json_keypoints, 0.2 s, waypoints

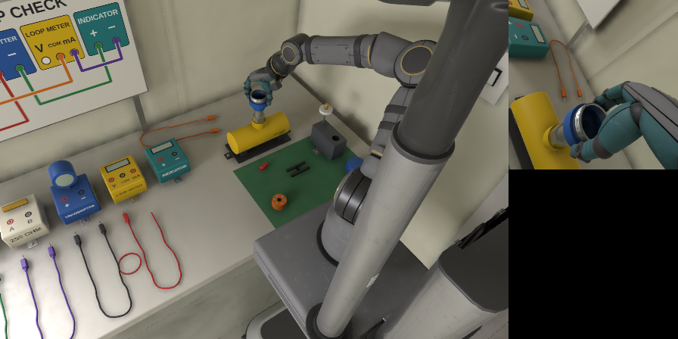R 537 -58 188, -2 -1 -100, 92 40 -2, 52, tips 10 7 105, 18 71 106, 3 71 105. Base. Camera -177 400 882, 54 -34 -77, -52 -85 0
{"arm": {"points": [538.7, -56.2, 307.9, 504.0, -72.1, 188.6, 569.7, -43.6, 187.2], "thumb": [10.2, 6.7, 104.5], "index": [17.6, 71.1, 105.7], "middle": [2.8, 70.8, 105.3]}, "base": [0.0, 0.0, 0.000]}

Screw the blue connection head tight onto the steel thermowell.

{"arm": {"points": [538.9, -56.7, 308.0, 515.9, -40.5, 188.1, 561.5, -72.5, 188.0], "thumb": [14.6, 22.7, 102.6], "index": [17.4, 62.1, 105.5], "middle": [3.2, 64.2, 104.7]}, "base": [0.4, -0.4, -0.001]}
